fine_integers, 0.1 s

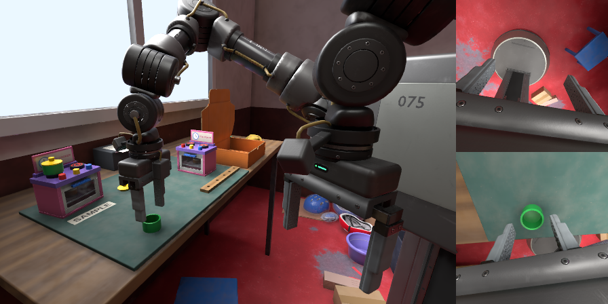R 478 -351 860, 0 0 -100, -71 -70 0, 56. L 314 -38 931, 0 0 -100, 0 -100 0, 110. Camera 537 125 1122, -44 -85 -28, -89 46 2
47784,-35103,86018,-28973,12135,-5,5628,31423,-3817,93092,-31414,-15,2,11000

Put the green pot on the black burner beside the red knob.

47797,-35120,84596,-28972,12141,6,5628,31447,-3852,93081,-31413,-12,5,11000
